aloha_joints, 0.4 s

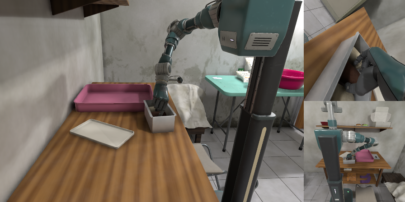R joints 60 66 -111 119 63 -18 -43, 337 -125 58, 28 3 -96, -8 100 0, 35, tips 15 12 124, 15 80 125, 6 44 73, -10 41 63, -21 38 57. Torso joints 821. Base. Camera 474 762 476, -11 -92 -37, -99 10 3
[1.040, 1.144, -1.932, 2.075, 1.105, -0.311, -0.759, 0.36, 0.015, 0.012, 0.124, 0.015, 0.080, 0.125, 0.006, 0.044, 0.073, -0.010, 0.041, 0.063, -0.021, 0.038, 0.057, 0.821, 0.000, 0.000, 0.000]

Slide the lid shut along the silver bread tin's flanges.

[1.086, 1.187, -1.924, 2.138, 1.138, -0.356, -0.764, 0.36, 0.015, 0.013, 0.124, 0.015, 0.080, 0.125, 0.006, 0.044, 0.074, -0.010, 0.041, 0.065, -0.021, 0.039, 0.058, 0.821, 0.000, 0.000, 0.000]
